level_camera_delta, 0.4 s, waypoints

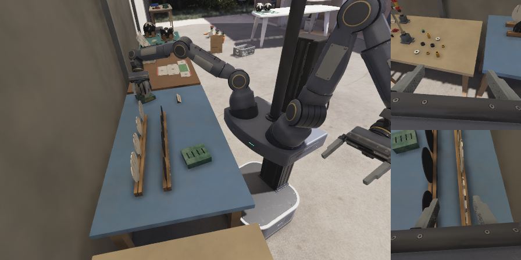R -350 496 1026, 11 74 -66, -99 0 -16, 60. L 394 448 374, -79 47 -38, -37 13 92, 110. Base. Camera 694, -4 61 79, 100 7 0

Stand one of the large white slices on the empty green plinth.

R490515490500500499481 L500500500500500500500 B500501501
